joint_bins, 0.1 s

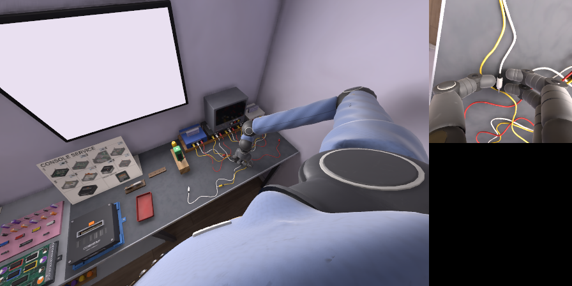R joints 56 69 -98 113 -59 -32 103, 492 -476 7, 4 -10 -99, 90 43 -1, 17, tips 0 -20 159, 15 19 160, -15 19 160. Torso joints 938. Base. Head -29 52. Camera 122 -46 927, 54 -29 -79, -48 -88 0

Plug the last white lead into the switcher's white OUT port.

128 128 128 127 129 128 127 28 128 128 128 128 128 128 128 128 128 128 128 128 128 128 128
